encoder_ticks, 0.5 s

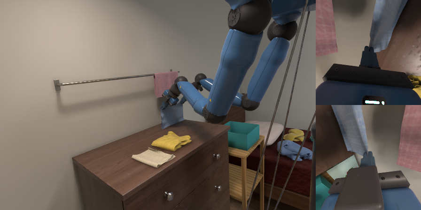R joints -2 16 106 -2 -76 -89, 666 -202 337, 72 0 -69, 69 0 72, 2. L joints -27 24 95 -20 -76 114, 667 2 337, 72 0 -69, -69 0 -72, 2. Torso joints 788. Base. Camera -109 801 558, 71 -69 -18, -71 -70 -10
2026,2233,3254,2030,1181,1041,2,1745,2316,3125,1826,1186,3344,2,788,0,0,2048

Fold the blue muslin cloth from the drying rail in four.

2027,2197,3285,2036,1147,1043,0,1732,2284,3156,1835,1146,3350,0,788,0,0,2048
